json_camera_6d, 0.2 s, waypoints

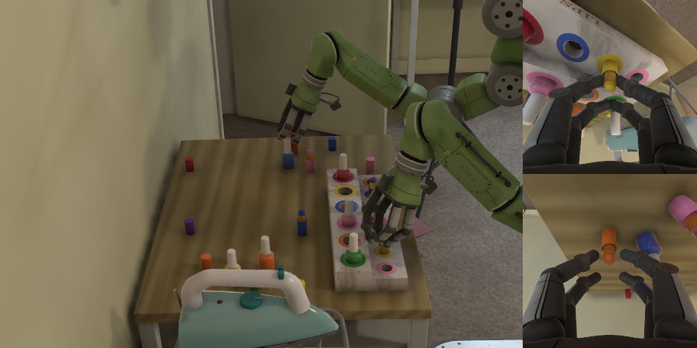R 68 -104 1876, -38 79 49, -3 52 -86, 26, tips 18 -21 146, 18 21 146, -18 21 147, -18 -21 146. L 232 126 1459, -33 89 31, 44 44 -78, 10, tips 18 13 146, 18 -13 146, -18 -5 143, -18 6 143. Base. Camera 946, -5 -85 -52
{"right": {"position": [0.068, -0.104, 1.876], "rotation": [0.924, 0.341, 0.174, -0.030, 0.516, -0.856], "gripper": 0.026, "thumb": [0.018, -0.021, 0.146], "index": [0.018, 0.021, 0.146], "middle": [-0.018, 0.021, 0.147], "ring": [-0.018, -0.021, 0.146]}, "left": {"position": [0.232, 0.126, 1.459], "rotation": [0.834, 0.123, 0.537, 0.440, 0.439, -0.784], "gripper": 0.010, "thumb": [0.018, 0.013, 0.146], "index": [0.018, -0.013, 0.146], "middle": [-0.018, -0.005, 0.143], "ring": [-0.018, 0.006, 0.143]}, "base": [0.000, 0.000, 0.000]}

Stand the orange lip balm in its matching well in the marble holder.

{"right": {"position": [0.068, -0.103, 1.876], "rotation": [0.924, 0.341, 0.174, -0.030, 0.517, -0.856], "gripper": 0.026, "thumb": [0.018, -0.020, 0.146], "index": [0.018, 0.020, 0.146], "middle": [-0.018, 0.020, 0.147], "ring": [-0.018, -0.020, 0.147]}, "left": {"position": [0.232, 0.127, 1.460], "rotation": [0.835, 0.123, 0.537, 0.440, 0.439, -0.784], "gripper": 0.000, "thumb": [0.018, -0.002, 0.139], "index": [0.018, 0.007, 0.137], "middle": [-0.018, 0.008, 0.136], "ring": [-0.018, -0.008, 0.137]}, "base": [0.000, 0.000, 0.000]}
